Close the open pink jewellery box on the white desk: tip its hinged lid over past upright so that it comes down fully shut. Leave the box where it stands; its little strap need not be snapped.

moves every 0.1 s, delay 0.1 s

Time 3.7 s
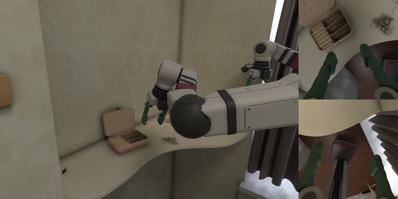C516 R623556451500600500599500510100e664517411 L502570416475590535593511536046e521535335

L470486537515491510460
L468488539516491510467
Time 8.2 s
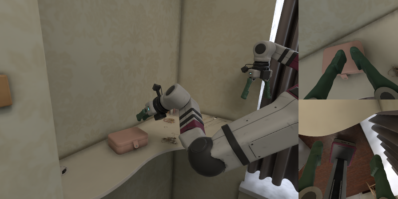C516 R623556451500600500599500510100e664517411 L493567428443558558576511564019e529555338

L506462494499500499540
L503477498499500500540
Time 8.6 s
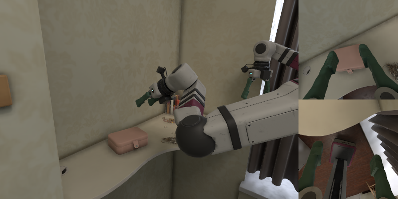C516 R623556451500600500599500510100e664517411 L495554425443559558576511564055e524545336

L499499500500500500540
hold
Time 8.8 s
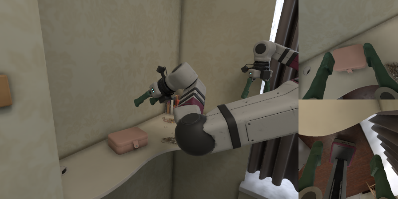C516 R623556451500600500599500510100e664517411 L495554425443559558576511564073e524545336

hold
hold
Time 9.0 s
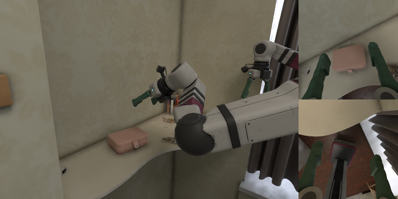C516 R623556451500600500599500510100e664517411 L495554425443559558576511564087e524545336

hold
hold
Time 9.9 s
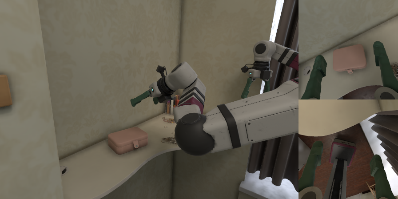C516 R623556451500600500599500510100e664517411 L495554425443559558576511564100e524545336

done
